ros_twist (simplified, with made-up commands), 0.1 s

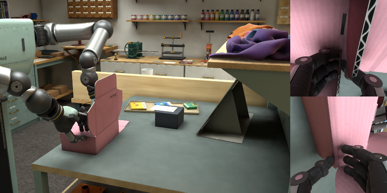R 604 -143 940, 18 72 -67, -11 69 71, 16, tips 0 -17 145, 23 14 144, 0 16 146, -23 16 146. L 572 82 875, 39 3 -92, -14 99 -3, 0, tips 0 10 145, 23 -5 142, 0 -6 146, -23 -6 146. Base. Camera 1223 -973 1352, -40 88 -26, 91 41 0

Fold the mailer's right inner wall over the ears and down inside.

right_twist: {linear: {x: 0.000, y: 0.000, z: 0.000}, angular: {x: 0.00, y: 0.00, z: 0.00}}
right_gripper: {position: 0.016}
right_thumb: {thumb_x: 0.000, thumb_y: 0.000, thumb_z: 0.000}
right_index: {index_x: 0.000, index_y: 0.022, index_z: 0.001}
right_middle: {middle_x: 0.000, middle_y: 0.000, middle_z: 0.000}
right_ring: {ring_x: 0.000, ring_y: 0.000, ring_z: 0.000}
left_twist: {linear: {x: 0.000, y: 0.000, z: 0.000}, angular: {x: 0.00, y: 0.00, z: 0.00}}
left_gripper: {position: 0.000}
left_thumb: {thumb_x: 0.000, thumb_y: 0.000, thumb_z: 0.000}
left_index: {index_x: 0.000, index_y: 0.000, index_z: 0.000}
left_middle: {middle_x: 0.000, middle_y: 0.000, middle_z: 0.000}
left_ring: {ring_x: 0.000, ring_y: 0.000, ring_z: 0.000}
cmd_vel: {linear: {x: 0.000, y: 0.000}, angular: {z: 0.00}}
